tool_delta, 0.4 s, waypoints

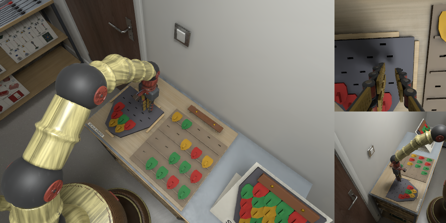R -81 955 515, -8 99 -9, 76 0 -65, 20. Base. Camera 1042, 2 89 46, 100 -2 0

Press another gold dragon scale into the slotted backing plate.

R566612496499500500500 B500500500
